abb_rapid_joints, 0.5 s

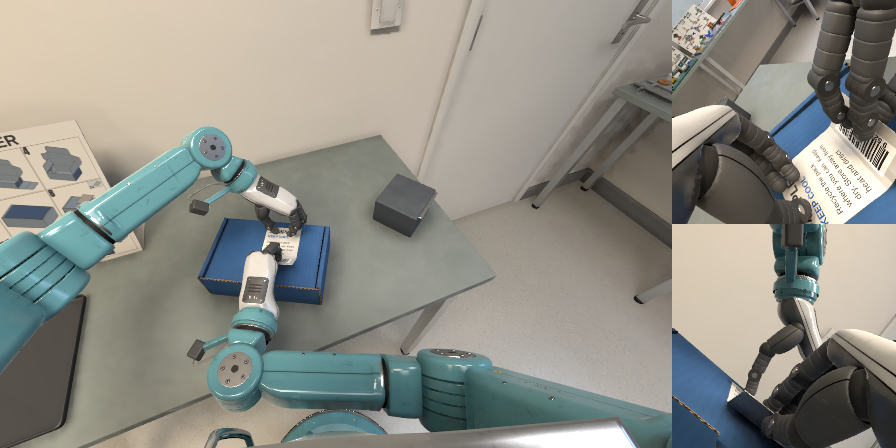R joints 31 -10 -84 84 120 95 -95, 428 99 102, 70 -11 -71, 70 -11 71, 0, tips 14 37 124, 21 52 126, 5 53 125. L joints 64 24 -60 73 89 -74 -62, 512 82 91, 1 0 -100, 14 99 0, 17, tips 16 -30 124, 21 -61 124, 4 -62 124. Torso joints 310. Base. Head -4 52. Camera 140 -5 579, 61 -4 -79, -7 -100 0
T_ROB_R: MoveAbsJ [30.9,-9.8,-83.5,83.9,120.2,95.3,-95.2], vmax, fine, tool0;
T_ROB_R: g_MoveTo 0.2;
T_ROB_R: Set_thumb [14.2,37.0,124.4];
T_ROB_R: Set_index [21.0,51.6,125.5];
T_ROB_R: Set_middle [4.6,52.9,124.8];
T_ROB_L: MoveAbsJ [63.8,24.4,-60.4,73.0,89.1,-74.2,-62.0], vmax, fine, tool0;
T_ROB_L: g_MoveTo 17.0;
T_ROB_L: Set_thumb [15.6,-29.7,123.8];
T_ROB_L: Set_index [20.9,-61.2,124.4];
T_ROB_L: Set_middle [4.2,-62.3,124.4];
Set_torso [310.1];
Set_base [0.0,0.0,0.0];
Set_head [-4.0,52.1];

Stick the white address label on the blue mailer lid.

T_ROB_R: MoveAbsJ [31.0,-9.8,-83.4,84.0,120.2,95.2,-95.3], vmax, fine, tool0;
T_ROB_R: g_MoveTo 21.6;
T_ROB_R: Set_thumb [15.4,26.2,124.4];
T_ROB_R: Set_index [21.0,62.9,125.5];
T_ROB_R: Set_middle [4.6,62.6,125.6];
T_ROB_L: MoveAbsJ [62.9,24.2,-60.5,71.7,89.1,-73.6,-63.4], vmax, fine, tool0;
T_ROB_L: g_MoveTo 2.0;
T_ROB_L: Set_thumb [15.7,-35.7,122.8];
T_ROB_L: Set_index [20.9,-60.1,124.1];
T_ROB_L: Set_middle [4.2,-62.6,124.3];
Set_head [-3.9,52.1];
